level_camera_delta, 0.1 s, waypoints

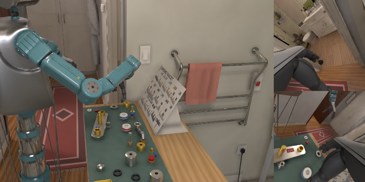R -84 578 1322, 0 100 0, -54 0 84, 96, tips 15 -12 123, 23 105 124, 6 106 125. L -467 617 1753, 0 100 0, -71 0 -71, 96, tips 15 12 123, 21 -106 124, 4 -106 125. Base. Camera 780, 1 39 92, 100 -2 0

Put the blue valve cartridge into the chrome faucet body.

R520525525502520501456t500527501i501472501m500473500 L500500500 B500500500
